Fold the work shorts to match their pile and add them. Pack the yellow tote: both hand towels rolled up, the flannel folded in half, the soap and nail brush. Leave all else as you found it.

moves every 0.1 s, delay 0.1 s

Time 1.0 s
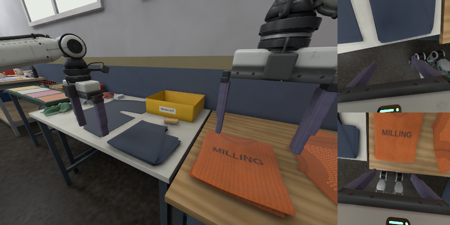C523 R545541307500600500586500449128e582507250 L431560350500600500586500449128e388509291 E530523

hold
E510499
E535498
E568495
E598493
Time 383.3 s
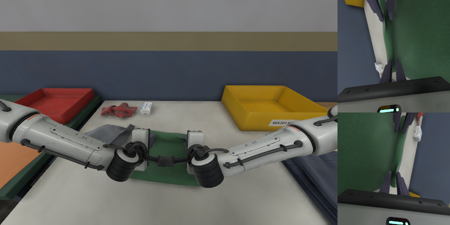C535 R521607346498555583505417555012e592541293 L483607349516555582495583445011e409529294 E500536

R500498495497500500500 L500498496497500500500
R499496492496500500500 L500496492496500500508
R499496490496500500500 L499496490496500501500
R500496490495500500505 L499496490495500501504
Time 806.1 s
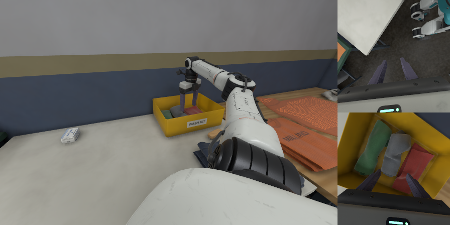C528 R532589427501599510580493559093e558535351 L399563187490598515590515459051e424537116 E434529

R495504494497518503500
R495505494496517503500
R496503496498511502500
R499501499500503501506
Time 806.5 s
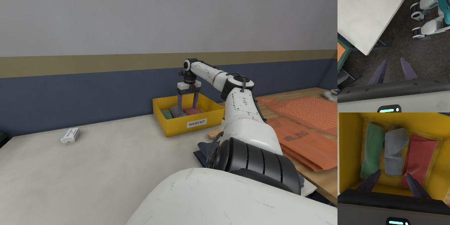C528 R529592424499600505594499535093e557535352 L399563186490598515590515459051e424538116 E434529

hold
hold
hold
R500500500500500500497
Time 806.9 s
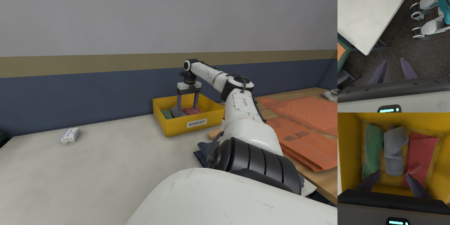C528 R529592424498600505594500533099e558536351 L399563186490598515590515460051e424538116 E434529

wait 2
R500510501500500500496
R500520503500500500505
R500524504e497507502 Le500500499
R500523504e497504502
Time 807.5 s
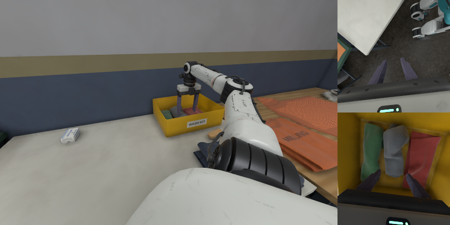C528 R529596424498600505595500533094e558538352 L399563187490598515590515460051e424538116 E434529

R500522504e496501502 Le500500500
R499522504e494498502
R500518503e495497502
R499512502500500500500e497499502
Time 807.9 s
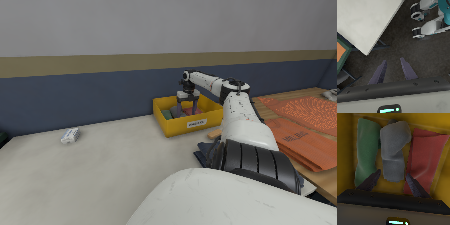C528 R529606426498600505595500533094e556539352 L399563186490598515590515460051e424538116 E434529

R499508502e497500502
R500509501e498499501
R500510500e499501501
R500508501
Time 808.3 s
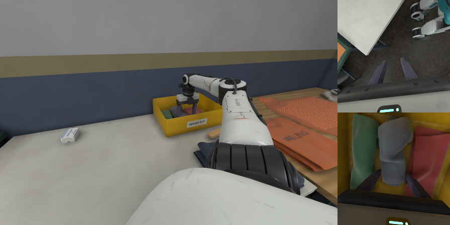C528 R529611426499600505595500533094e555538353 L399563187490598515590515460051e423538116 E434529

R500505500
R500502500
hold
R500501500500500500490
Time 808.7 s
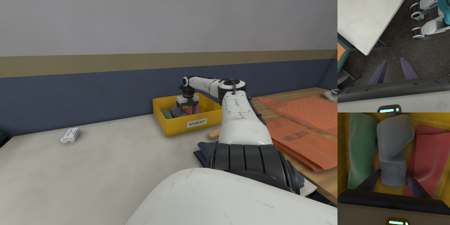C528 R529613427498600505595500533094e555539353 L399563186490598515590515460051e423538116 E434529

hold
R499500500
hold
hold
hold
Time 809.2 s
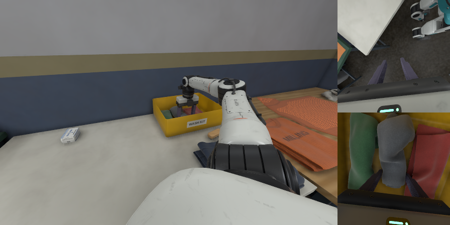C528 R529613427499600505595500533085e555538353 L399563187490598515590515460051e424538116 E434529

R500500500500500500490
R500500500500500500490
hold
hold
R500501500500500500492
